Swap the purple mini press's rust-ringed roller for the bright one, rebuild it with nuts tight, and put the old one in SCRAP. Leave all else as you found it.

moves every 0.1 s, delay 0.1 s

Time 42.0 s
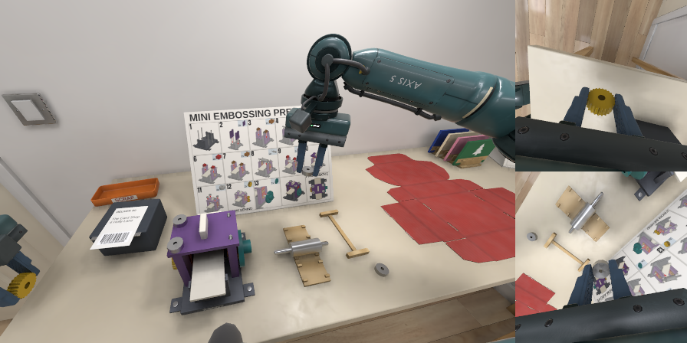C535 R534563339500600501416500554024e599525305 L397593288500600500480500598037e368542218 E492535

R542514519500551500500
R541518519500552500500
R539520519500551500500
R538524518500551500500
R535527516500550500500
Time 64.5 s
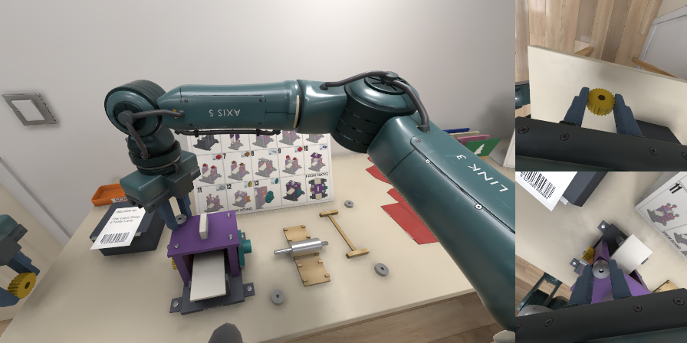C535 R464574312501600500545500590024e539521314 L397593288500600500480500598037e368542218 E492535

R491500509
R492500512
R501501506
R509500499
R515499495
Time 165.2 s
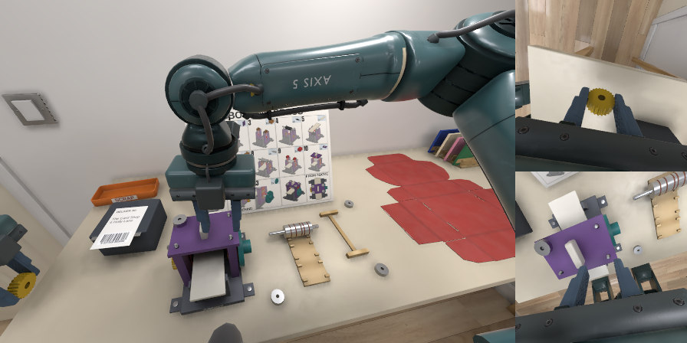C535 R490568301499600499596501526039e567511312 L396593288500600500480500598037e368542218 E492535

R530515487501446499500
R528518488500446500500
R526521489500447500500e523521502
R523524490500446500500
R520527491500446499500
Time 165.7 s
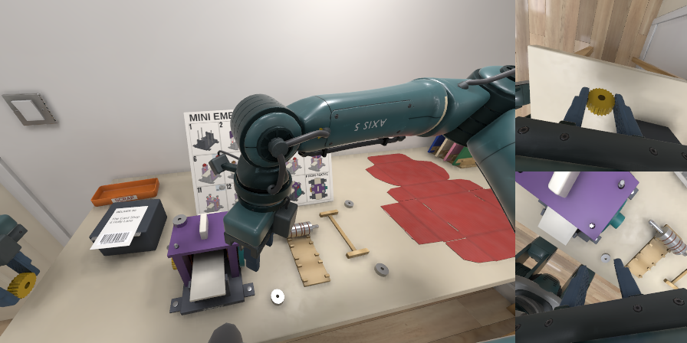C535 R505576295500600500537500593039e578520314 L396593288500600500480500598037e368542218 E492535

R515531494501446500500
R510532496501448500500
R506526497500458500500e504517501
R503519498500470500500
R501510500500485500500
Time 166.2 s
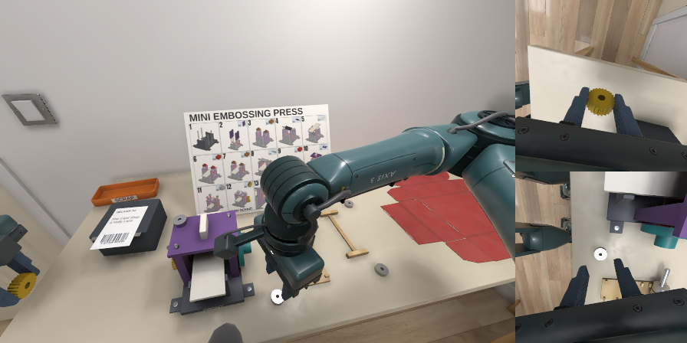C535 R512593292500600500441500581039e584534315 L396593288500600500480500598037e368542218 E492535

hold
R500500500500500500500
hold
R500501500
R499507500
R499514499
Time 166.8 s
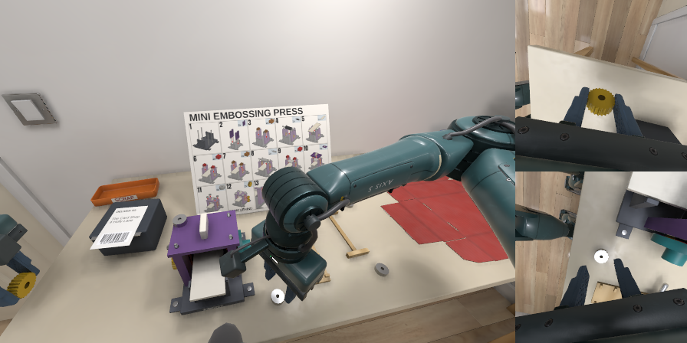C535 R512596292500600500435500576039e584536315 L396593288500600500480500598037e368542218 E492535

R499519499
R500521500
R500518500
R500514500
R500508500
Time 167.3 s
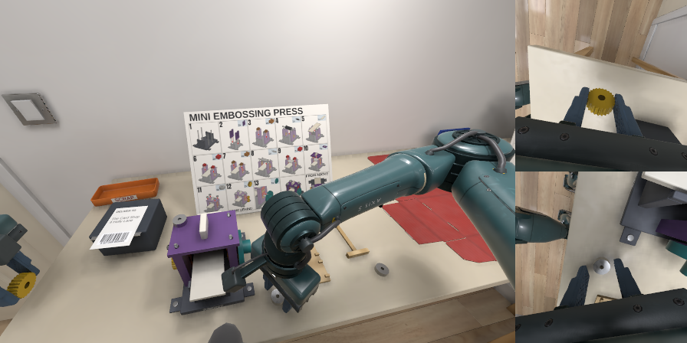C535 R512606292500600500435500576039e583542316 L397593288500600500480500598037e368542218 E492535

hold
hold
R500500500501500500461
hold
hold
hold
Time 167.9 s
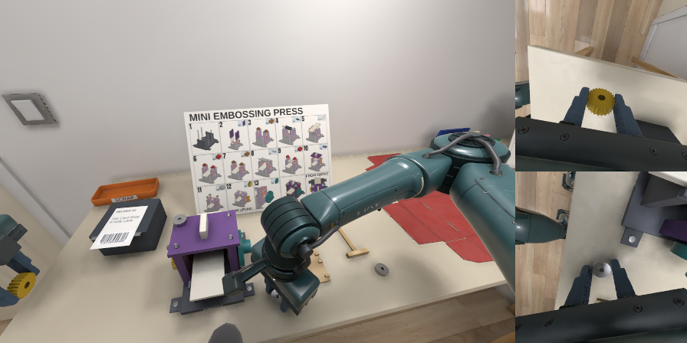C535 R512606292500600501435499576026e583542316 L397593288500600500480500598037e368542218 E492535

R500498500499499500500
R499487500500495500500
R498474501500487500500
R495460501500470500500
R490451502500454500500
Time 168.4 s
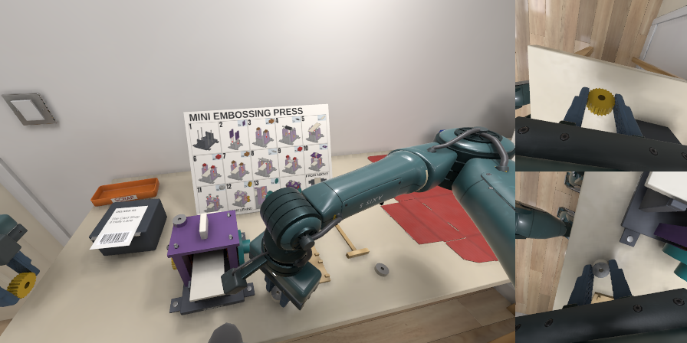C535 R512598292500600500424500565025e582536316 L396593288500600500480500598037e368542218 E492535

R482449503501447500500
R474453504501446500500e475479504
R465460506500446500500e464484505
R458467507500445500500e457490505
R453475508501446500500e452495504
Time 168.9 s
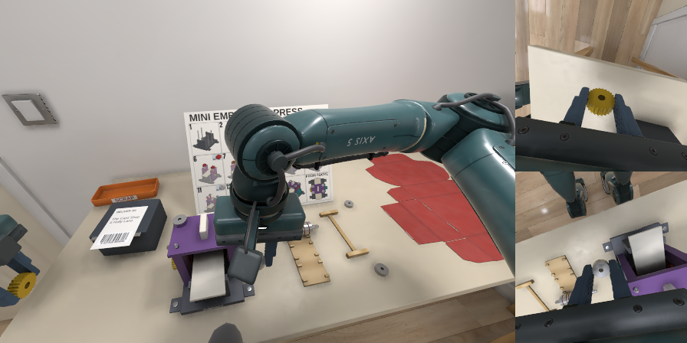C535 R497573294500600500405500470025e566526317 L396593288500600500480500598037e368542218 E492535

R449481509501445501500e450500502
R447489509501445501500e447502498
R449498508501448500500
R462507506501461501500
R480513504501477501500
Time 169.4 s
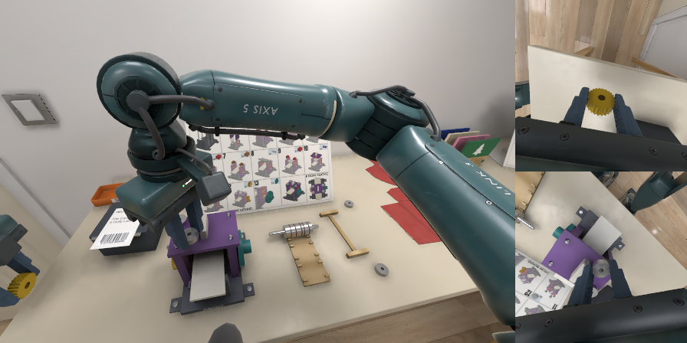C535 R470566297500600499473499404025e541528316 L397593288500600500480500598037e368542218 E492535

R492511502501489501500
hold
R500501500500500500500
hold
hold
